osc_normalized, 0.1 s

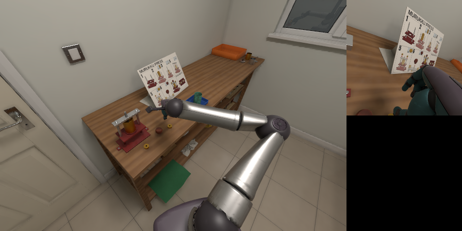R 586 34 127, 24 6 -97, 97 -9 24, 21, tips 15 21 124, 15 72 125, 6 44 74, -10 40 66, -21 39 59. Base. Camera 22 131 650, 71 -19 -68, -26 -97 0

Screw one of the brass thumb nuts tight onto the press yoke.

[0.007, -0.042, -0.094, -0.011, 0.079, -0.073, 0.48, 0.000, 0.000, 0.000, 0.000, 0.000, 0.000, 0.000, 0.000, 0.000, 0.000, 0.000, 0.000, 0.000, 0.000, 0.000, 0.000, 0.000, 0.000]
